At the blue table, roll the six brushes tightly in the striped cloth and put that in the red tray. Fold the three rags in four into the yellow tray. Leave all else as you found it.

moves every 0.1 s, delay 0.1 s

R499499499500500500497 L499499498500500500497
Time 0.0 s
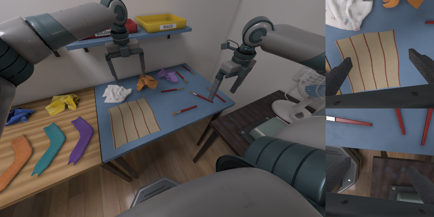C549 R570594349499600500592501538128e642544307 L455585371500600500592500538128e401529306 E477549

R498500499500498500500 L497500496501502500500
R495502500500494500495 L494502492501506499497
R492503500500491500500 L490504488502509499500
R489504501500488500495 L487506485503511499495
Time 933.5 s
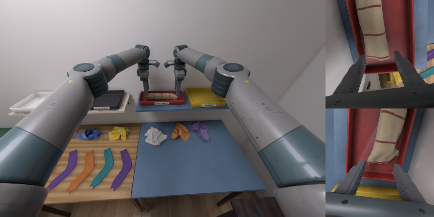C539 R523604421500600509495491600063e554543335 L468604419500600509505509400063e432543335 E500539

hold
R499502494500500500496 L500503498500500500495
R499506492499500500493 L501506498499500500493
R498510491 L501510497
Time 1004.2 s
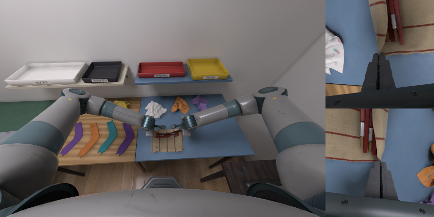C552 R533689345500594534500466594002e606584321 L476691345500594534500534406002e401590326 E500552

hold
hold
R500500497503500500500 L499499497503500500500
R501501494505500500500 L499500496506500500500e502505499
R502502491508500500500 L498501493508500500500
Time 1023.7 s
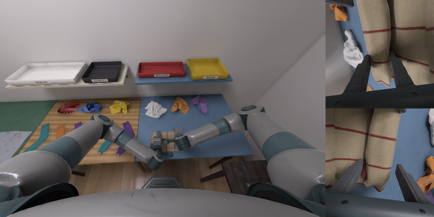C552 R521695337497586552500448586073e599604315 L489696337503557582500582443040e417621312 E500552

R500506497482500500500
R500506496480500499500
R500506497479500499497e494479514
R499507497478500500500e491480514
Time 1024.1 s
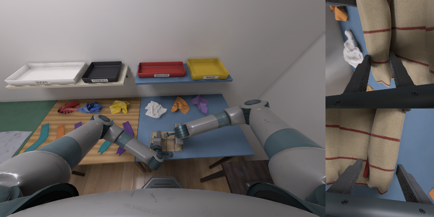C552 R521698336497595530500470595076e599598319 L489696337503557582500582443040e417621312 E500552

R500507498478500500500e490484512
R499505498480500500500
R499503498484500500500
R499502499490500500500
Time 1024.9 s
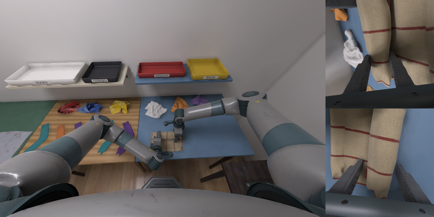C552 R521701335497600495500505600073e594592324 L489696337503557582500582443040e417621312 E500552

R500499499501500500497
R500500499501500500496
R500500499501500500497
hold
R499499499500500500497
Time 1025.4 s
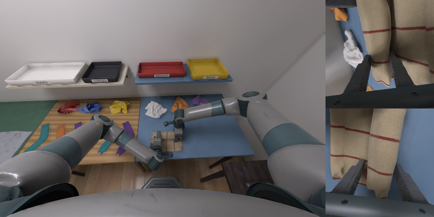C552 R521702335497600496500504600067e595592324 L489696337503557582500582443040e417621312 E500552

R499499499499500500500
R499499499499500500497
R500499499499500500500
R500499500499500500497
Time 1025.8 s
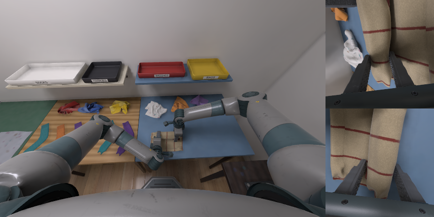C552 R521702335497600495500505600061e594592324 L489696337503557582500582443040e417621312 E500552

R500499500499500500500
R500499500499500500497
R499499499499500500500
R499499499499500500497
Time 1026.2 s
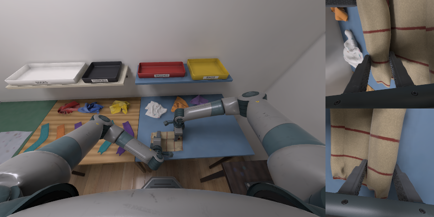C552 R521702335497600494500506600055e594592324 L489696337503557582500582443040e417621312 E500552

R499499499499500500500
R500499499499500500497
hold
R500499499500500500497
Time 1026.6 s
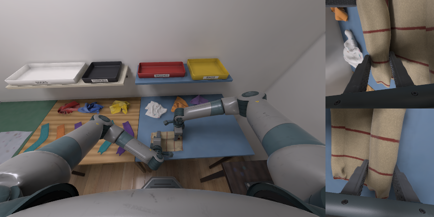C552 R521702335496600492500508600049e594592324 L489696337503557582500582443040e417621312 E500552

hold
R500499499500500500497
L500499500500500499504
R500499499501500500497 L500498500
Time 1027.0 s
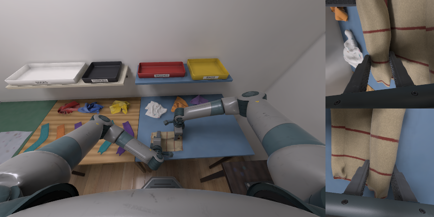C552 R521702335496600492500508600043e594592324 L489696337503557582500582443040e417621312 E500552

R499499499502500500500 L500497500500500500511
R499499499502500500497 L500496501500500500500
R500499499502500500500 L500498500499500500507
R500499500502500500497 L499497500496500499500
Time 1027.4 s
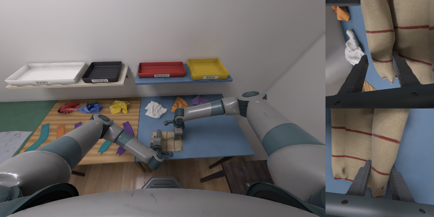C552 R521702335496600494500506600038e594592324 L489695338503557582500582443053e417620313 E500552

L499499499493500499506
R500499499500500500497 L499500499489500500500
L500501497485500500504
R500499499500500500497 L500501497482500500500
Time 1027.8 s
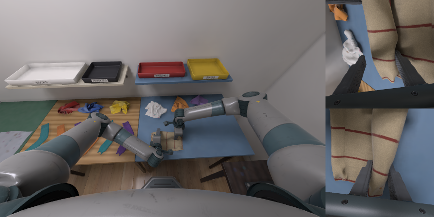C552 R521701335496600495500505600032e595592324 L489694338503562578500578438064e415618314 E500552

L500502496480500500500
R499499499500500500497 L500502496481500500500e490480512
L500503496482500499500e492480512
L500504496482500499500
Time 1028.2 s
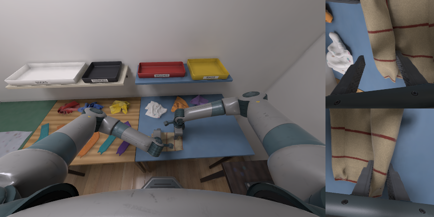C552 R521701335496600495500505600028e595592323 L489695337503579562499562421068e411612317 E500552

L500505496482500500503
L500505497482500500500
L500505496481500500500
L500505497480500500500
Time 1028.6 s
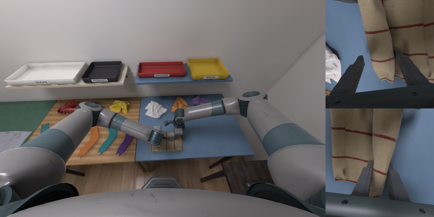C552 R521701335496600495500505600028e595592323 L489697336503590543500543410071e409605321 E500552

L500506497479500500497
L500507498478500500500
L500506498477500499500
L500505498480500499500
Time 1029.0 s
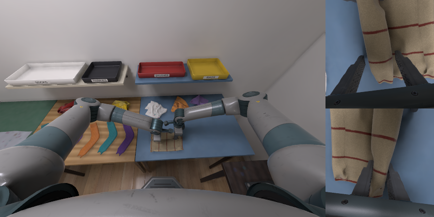C552 R521701335496600495500505600028e595592323 L489699335503598518500518402068e409600323 E500552

L500504498484500499500
R500499499 L500502499490500500500
L500500499
hold
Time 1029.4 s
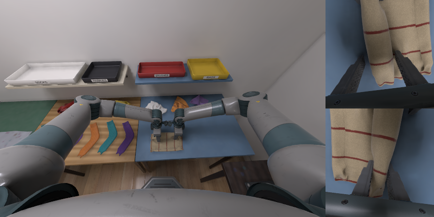C552 R521701335496600495500505600028e595592323 L489701335504600496500496400068e410599325 E500552

hold
L500499499502500500497
L500499499503500500500
L500500499503500500497
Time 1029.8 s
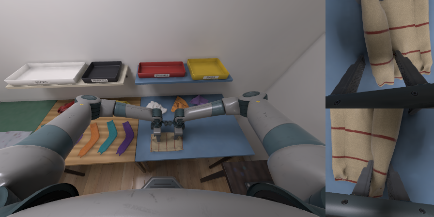C552 R521701335496600495500505600028e595592323 L489701335503600496500496400065e411599325 E500552

hold
L500499499501500500497
L500499499500500500500e502497502
L499499499500500500497
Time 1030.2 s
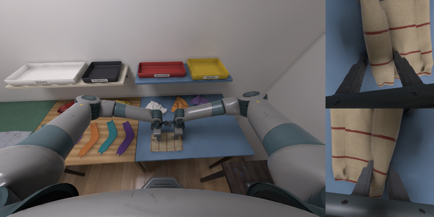C552 R521701335496600495500505600028e595592323 L489701335503600498500498400059e410599325 E500552

hold
L500499500499500500497
hold
L500499500499500500497
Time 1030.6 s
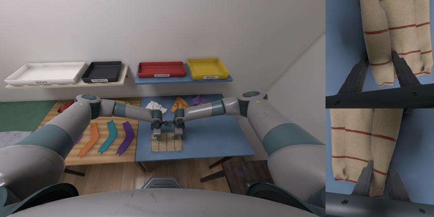C552 R521701335496600495500505600028e595592323 L489701335503600498500498400053e411598325 E500552

hold
L500499499500500500497
hold
L500499499500500500497
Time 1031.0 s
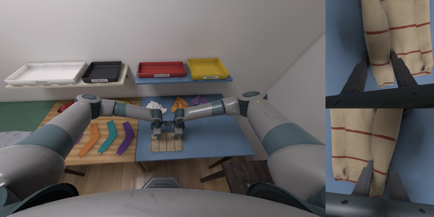C552 R521701335496600495500505600028e595592323 L489701335503600497500497400047e411598325 E500552

L500499499499500500500
L499499499499500500497
hold
R500499499500500500497 L499499499500500500497
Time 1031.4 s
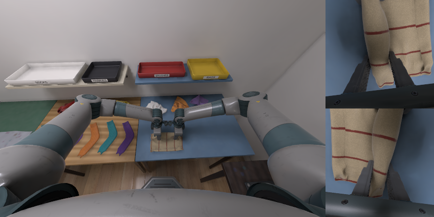C552 R521701335496600495500505600028e595592323 L489701335503600496500496400041e411598325 E500552

R500499499500500500496
R500499499500500500508 L500500499500500500497
R500499499500500500508
L500499499500500500497
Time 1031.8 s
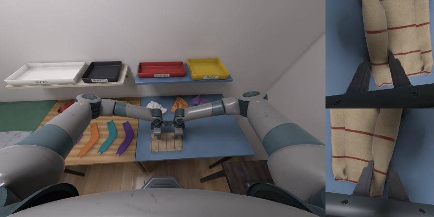C552 R521701335496600495500505600026e595592323 L489701335503600496500496400035e411598325 E500552

hold
L500499499500500500497
hold
L500500500500500500497
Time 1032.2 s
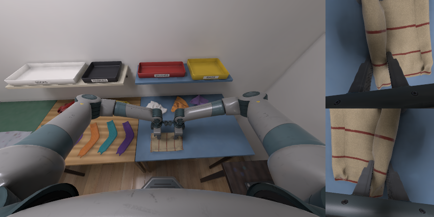C552 R521701335496600494500506600026e595592323 L489701335503600496500496400030e411598325 E500552

hold
L500499499500500500497
hold
L500499499
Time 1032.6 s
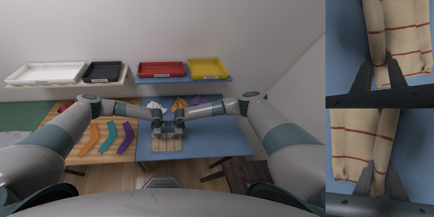C552 R521701335496600495500505600026e595592323 L489701335503600495500495400028e411598325 E500552

hold
R499499499500500500510 L500499500501500500505
R499499500502500500505 L500499501
R499499502 L500499501502500500500
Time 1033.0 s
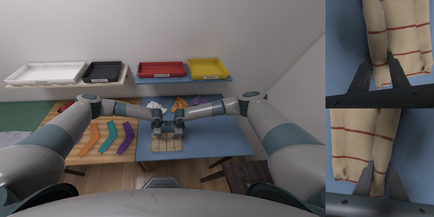C552 R521701335496600495500505600026e595592323 L489701335503600496499496400033e411598325 E500552

R500499502502500500500 L499499502
R500499503 L499499503
R500499504 L499499504
R500499505 L500499504
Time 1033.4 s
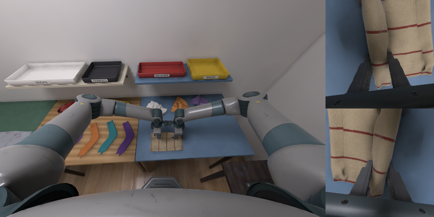C552 R521701336496600497500503600031e595592323 L489701336503600497499497400033e411598325 E500552

R500499504 L500499504
R500499504 L500499504
R500499504 L500499505
R500499505 L500499505
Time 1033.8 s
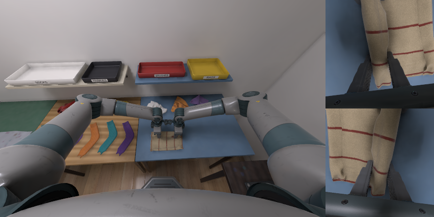C552 R521701338496600497500503600031e595592323 L489701338503600497499497400033e411598325 E500552

R500499505 L499499505
R500499504 L499499503
hold
L500499500
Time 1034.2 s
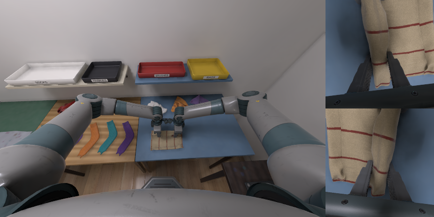C552 R521701340496600497500503600031e594592324 L489701340503600497500497400033e412597326 E500552

hold
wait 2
R499499501501500500508 L500499501500500500507
R499499503 L500499503
R499499504 L500499504
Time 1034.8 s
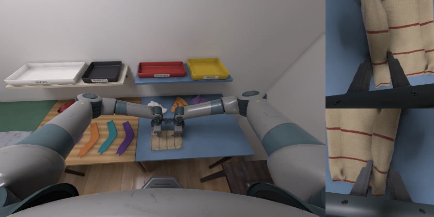C552 R521701340496600497500503600032e594592324 L489701340503600497499497400036e412597326 E500552

R500499504 L499499503
R500499504 L499499504
R500499504 L499499504
R500499504 L500499504
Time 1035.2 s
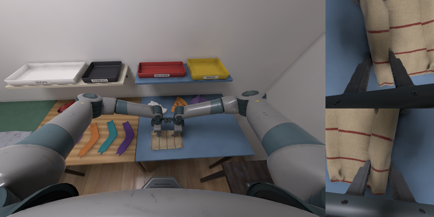C552 R521701342496600498500502600039e594592324 L489701342503600497500497400040e412597326 E500552

R500499503 L500499504
R500499503 L500499504
R500499504e495497503 L500499504
R500499504 L500499504
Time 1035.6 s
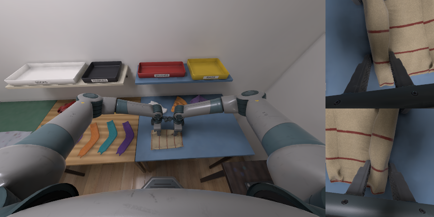C552 R521701344496600498500502600039e593591324 L489701344503600497499497400040e413597326 E500552

R500499504 L500499503
L500499502
L500499500501500499500
hold
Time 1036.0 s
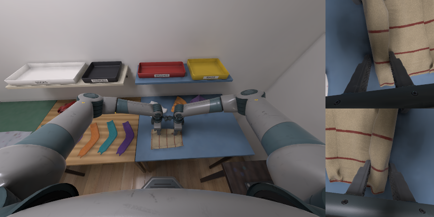C552 R521701345496600498500502600039e592591325 L489701345503600497500497400040e413597326 E500552

hold
hold
R500499498500500500497 L500500498500500500497
R500500497500500500496 L500500497500500500496
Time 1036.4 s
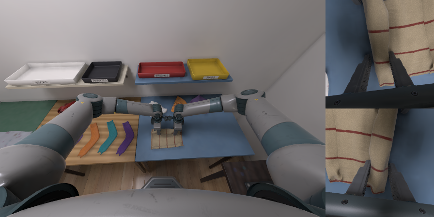C552 R521701345496600498500502600039e592591325 L489701345504600498500498400040e413597326 E500552

R500500497500500500497 L500500497499500500497
R500500496 L500499496
R500499496499500500497 L500499497499500500497
R500499496 L500499496
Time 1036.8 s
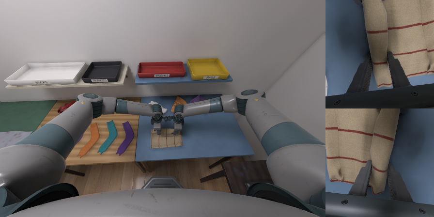C552 R521702345496600498500502600033e593591325 L489701345504600497500497400033e413597326 E500552

R500499497499500500497 L499499497500500500497
R500499497 L499499496
R499499497499500500497 L499500497500500500497
hold
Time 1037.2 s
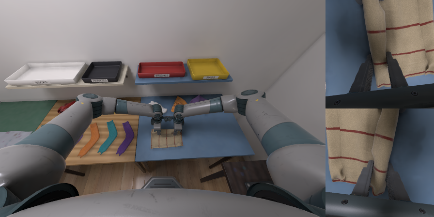C552 R521702344496600496500504600028e593591325 L489701344504600497499497400028e412597326 E500552

hold
L500499499
hold
hold
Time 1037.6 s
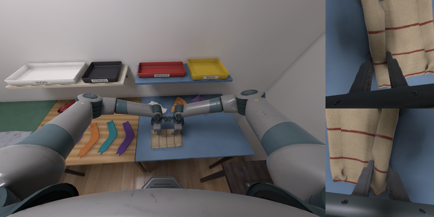C552 R521701343496600496501505600027e593591325 L489701343504600496499496400028e412597326 E500552

hold
hold
R500500499503499499500 L500500499501500500500
R500501499505499499500 L500501499504500500500
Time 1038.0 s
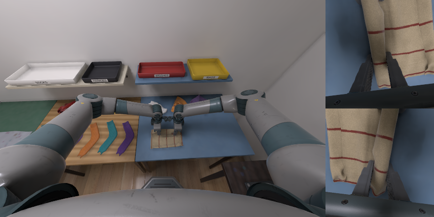C552 R521701343496600496501504600027e593591325 L489701343504600496499496400028e412597326 E500552

R500501499507500500500 L500501499506499500500
R500501499508500500500 L500501499508499500500
R500500499510500500500 L500500499510500500500e498500500
R500499499513499500500 L500498499513500500500
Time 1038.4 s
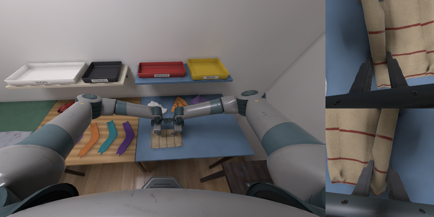C552 R521702344497600503501497600027e594591324 L489702343504600503500503400028e412598325 E500552

R500498499515500500500 L499497499515500500500
R500497498516500500500 L500496499516500500500
R500497498517500500500 L500496498516500500500
R500497498517499501500 L500496498516500500500
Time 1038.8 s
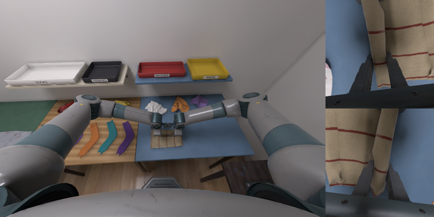C552 R521701344497598519500481598027e596594322 L489701343504598520500520402028e410599325 E500552

R500497498517499501500 L500496498517500500500
R500497498518500500500e501517490 L500496498517500500500
R500497498519500500500 L500496498518500500500
R499497498519500500500 L499496498519500500500
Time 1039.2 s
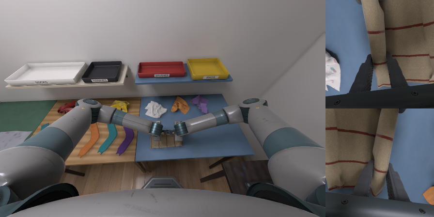C552 R521699343497592539500461592027e598599319 L489700343504592540500540408027e409603322 E500552

R499497497520500500500 L500496498520500500500e507519490
R499497497520500500500 L500496498519499500500e509519490
R500497497520500500500 L500496497519500500500e510519490
R499497497519499500500 L500497497518500500500
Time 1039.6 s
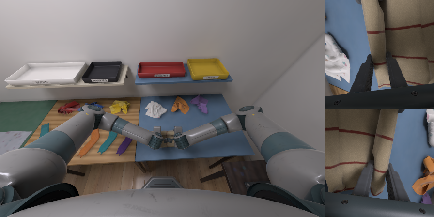C552 R521698343497580560500440580027e597607314 L489698343504580560500560420027e411610319 E500552

R499497496518499500500 L500497497518500500500
R499497496517500500500 L500497497517500500500
R499498496515500500500 L500497497515500500500
R499498497512500500500 L500498497512500500500
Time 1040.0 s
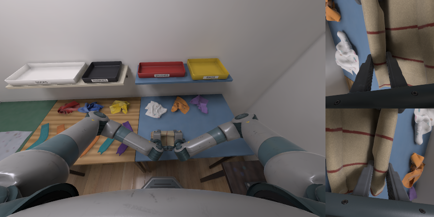C552 R521697342497565576500424565027e595615309 L489697342504564576500576435027e414617314 E500552

hold
R500499499504500500500
hold
hold
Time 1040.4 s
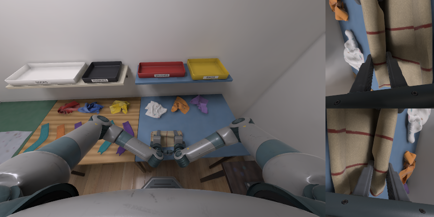C552 R521697341497556583500417556027e594619307 L489697341504556583499583444027e416621312 E500552

hold
R499498500500499500504e499496504
R499496500500499500516
R499494501
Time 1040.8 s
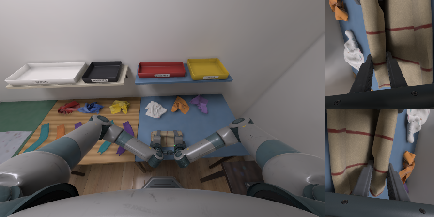C552 R521696342497555584500416555039e593619307 L489697341504556583499583444027e416621312 E500552

R500498499498500500511
R501497499496500500500
R501499497492500500510 L500499500
R501499497487500500500
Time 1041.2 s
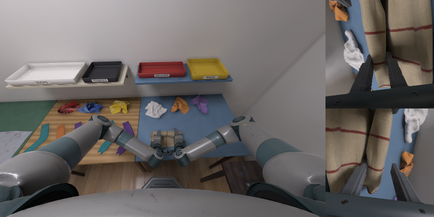C552 R521694342496557582500418557058e594618308 L489697341504556583499583444027e416621312 E500552

R501502495481500500508
R500502494479500500500e508475515
R500503493478500500506
R500503494479500500500 L499499499501500499497
